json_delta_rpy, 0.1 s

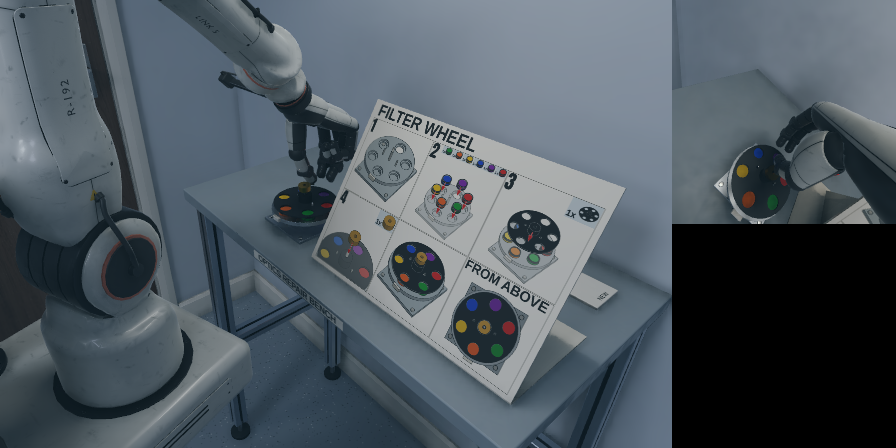R 555 41 952, 1 0 -100, 100 -7 1, 19, tips 25 59 170, 33 99 178, 9 99 178, -14 57 94, -30 56 84. Base. Camera -191 -490 1408, 71 46 -53, 55 -84 0

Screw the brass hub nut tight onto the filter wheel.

{"arm": {"position": {"x": 6.3, "y": -0.7, "z": 0.1}, "grip": 0.54, "thumb": {"thumb_x": 0.0, "thumb_y": -6.0, "thumb_z": -0.5}}}
